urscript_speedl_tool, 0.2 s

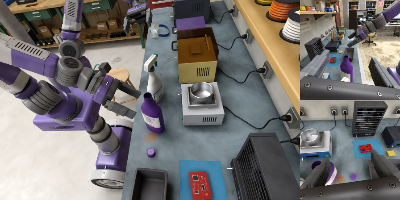R -124 435 365, 78 60 -18, -8 -20 -98, 94. L -111 345 711, -5 12 -99, -98 20 7, 94. Camera 1635, -12 75 65, 99 16 0

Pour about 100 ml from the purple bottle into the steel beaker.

speedl(in_tool([0.081, -0.157, -0.006, -0.27, 0.24, 0.41]), a=5) # right
rq_move(0) # right
speedl(in_tool([0.000, 0.000, 0.000, 0.00, 0.00, 0.00]), a=5) # left
rq_move(0) # left
